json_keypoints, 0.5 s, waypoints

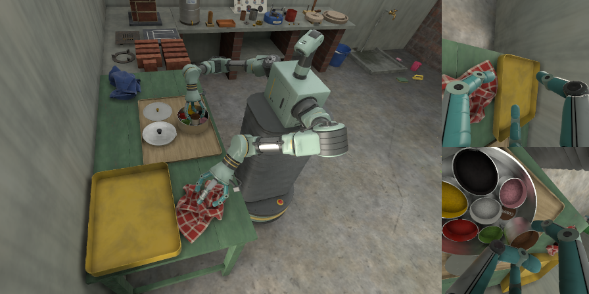R 490 -179 110, 0 44 -90, 0 90 44, 56, tips 0 29 102, 35 19 146, -34 19 147. L 583 420 256, 64 34 -69, 48 53 70, 80, tips 0 48 147, 42 -24 147, -42 -24 147. Base. Camera 717 820 1038, -25 -60 -76, -95 28 9
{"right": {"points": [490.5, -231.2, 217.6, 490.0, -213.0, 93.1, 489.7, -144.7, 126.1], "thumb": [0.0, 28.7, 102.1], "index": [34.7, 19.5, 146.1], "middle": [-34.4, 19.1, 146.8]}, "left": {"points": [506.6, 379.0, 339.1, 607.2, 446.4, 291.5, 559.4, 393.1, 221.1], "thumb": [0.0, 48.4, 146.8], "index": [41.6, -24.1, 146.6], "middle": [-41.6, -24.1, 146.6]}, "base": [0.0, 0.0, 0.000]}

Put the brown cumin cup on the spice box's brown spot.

{"right": {"points": [490.2, -228.9, 161.9, 489.8, -204.1, 40.6, 489.5, -149.2, 67.2], "thumb": [0.0, 28.4, 101.7], "index": [28.5, 18.7, 145.3], "middle": [-26.9, 17.8, 145.7]}, "left": {"points": [507.0, 379.1, 338.9, 607.7, 446.6, 291.4, 559.7, 393.1, 220.7], "thumb": [0.0, 48.5, 146.9], "index": [41.9, -24.4, 146.6], "middle": [-41.9, -24.4, 146.6]}, "base": [0.0, 0.1, 0.000]}
